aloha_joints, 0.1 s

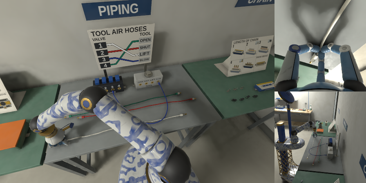R joints -38 65 37 74 -43 52 -91, 359 502 850, 2 6 -100, -100 9 -1, 2, tips 0 -10 133, 8 6 132, -3 6 131. Torso joints 585. Base. Camera 15 132 1605, 63 -16 -76, -25 -97 0
[-0.661, 1.126, 0.651, 1.291, -0.744, 0.905, -1.591, 0.01, 0.000, -0.010, 0.133, 0.008, 0.006, 0.132, -0.003, 0.006, 0.131, 0.585, 0.000, 0.000, 0.000]

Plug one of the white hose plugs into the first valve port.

[-0.656, 1.118, 0.654, 1.297, -0.742, 0.907, -1.593, 0.05, 0.000, 0.006, 0.120, -0.012, -0.007, 0.112, 0.013, -0.008, 0.112, 0.585, 0.000, 0.000, 0.000]
